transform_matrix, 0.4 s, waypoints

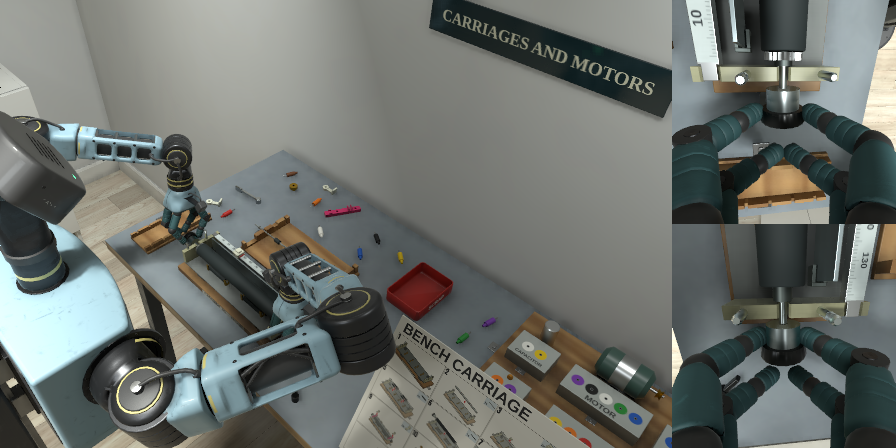R 434 -93 73, 8 6 -99, 100 -1 8, 22, tips 19 -20 131, 19 19 131, -19 11 129, -19 -12 129. L 434 315 77, -13 -9 -99, -99 0 13, 28, tips 19 21 130, 19 -24 131, -19 -7 126, -19 7 126. Base. Camera -60 -666 1039, 54 52 -66, 71 -71 3
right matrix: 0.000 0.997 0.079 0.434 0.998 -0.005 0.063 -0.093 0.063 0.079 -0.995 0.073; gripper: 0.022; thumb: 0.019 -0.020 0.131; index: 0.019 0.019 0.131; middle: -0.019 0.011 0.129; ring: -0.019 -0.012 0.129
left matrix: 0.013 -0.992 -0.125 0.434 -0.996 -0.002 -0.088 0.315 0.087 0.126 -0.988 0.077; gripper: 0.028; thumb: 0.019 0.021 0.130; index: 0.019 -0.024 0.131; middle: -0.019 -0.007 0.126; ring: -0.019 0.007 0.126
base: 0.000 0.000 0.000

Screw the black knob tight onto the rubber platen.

right matrix: 0.053 0.769 -0.637 0.439 0.997 -0.001 0.082 -0.092 0.062 -0.639 -0.766 0.072; gripper: 0.007; thumb: 0.018 -0.009 0.127; index: 0.019 0.003 0.126; middle: -0.019 0.004 0.125; ring: -0.019 -0.004 0.125
left matrix: -0.039 -0.859 0.511 0.430 -0.996 -0.006 -0.086 0.316 0.077 -0.512 -0.856 0.075; gripper: 0.013; thumb: 0.018 0.011 0.127; index: 0.016 -0.006 0.126; middle: -0.019 -0.006 0.126; ring: -0.019 0.006 0.126
